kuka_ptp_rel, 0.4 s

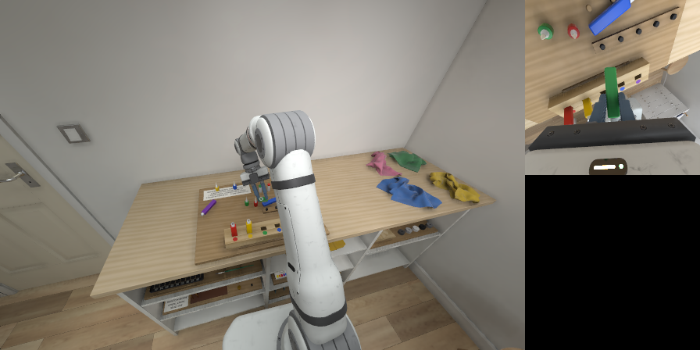R joints -8 31 93 -9 85 23, 516 28 156, -47 -21 -86, -13 -94 31, 21. Torso joints 494. Base. Camera 8 133 679, 77 -16 -62, -20 -98 0

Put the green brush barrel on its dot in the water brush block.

PTP_REL {A1 2.58, A2 6.39, A3 -0.27, A4 9.07, A5 20.53, A6 -16.31}
GRIP(17.2)
